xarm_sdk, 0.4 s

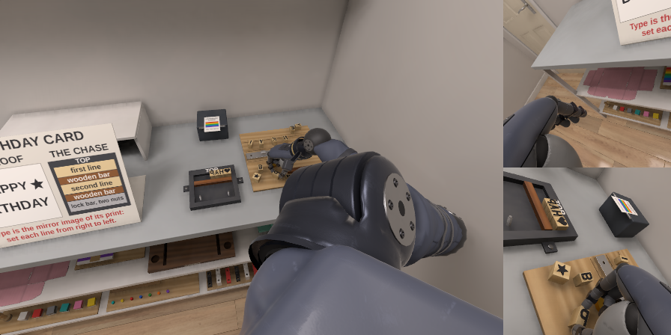R 277 -573 34, 0 0 -100, 98 -22 0, 10, tips 15 29 124, 16 64 126, 6 44 68, -10 40 60, -21 40 54. L 611 227 99, 0 0 -100, -100 0 0, 96, tips 15 12 123, 21 -106 124, 4 -106 125, -13 -107 122, -28 -104 102. Base. Head -60 48. Camera 89 -68 654, 33 -58 -75, -87 -50 0
right.set_servo_cartesian([276.9, -572.6, 34.4, 179.8, 0.0, 77.4])
right.set_gripper_position(88)
right.move_thumb(15.1, 29.1, 124.2)
right.move_index(15.5, 64.4, 125.6)
right.move_middle(6.4, 43.7, 68.4)
right.move_ring(-9.9, 40.2, 60.5)
right.move_little(-20.7, 39.8, 54.5)
left.set_servo_cartesian([610.9, 227.5, 99.3, 180.0, 0.0, -90.0])
left.set_gripper_position(850)
left.move_thumb(15.1, 12.0, 123.1)
left.move_index(21.1, -105.6, 124.2)
left.move_middle(4.0, -106.2, 125.3)
left.move_ring(-12.6, -106.9, 121.5)
left.move_little(-28.2, -104.4, 102.2)
base.move(0.0, 0.0, 0.0)
head.move(-60.3, 48.3)

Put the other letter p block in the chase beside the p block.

right.set_servo_cartesian([278.3, -571.9, 48.1, 179.8, 0.0, 77.4])
right.set_gripper_position(0)
right.move_thumb(15.9, 40.8, 121.4)
right.move_index(17.1, 52.3, 122.3)
right.move_middle(6.4, 43.7, 64.9)
right.move_ring(-9.9, 40.7, 57.8)
right.move_little(-20.8, 39.5, 52.8)
head.move(-60.2, 48.3)
